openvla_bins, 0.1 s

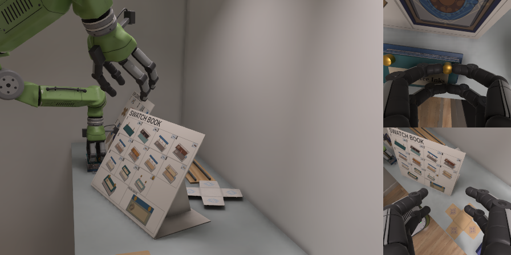R -130 -86 778, 23 66 71, 89 15 -43, 63, tips 18 -40 147, 18 40 147, -18 40 147, -18 -40 147. L -373 134 1410, -5 97 22, 42 22 -88, 10, tips 19 13 130, 18 -13 130, -18 -6 130, -18 6 130. Base. Camera 496, 6 -97 -22

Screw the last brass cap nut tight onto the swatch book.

128 128 128 128 128 128 130 128 128 128 128 128 128 128 128 128 128 128 128 128 127 130 126 163 136 0 128 128 128 128 128 128 128 128 128 128 128 128 128 128 128
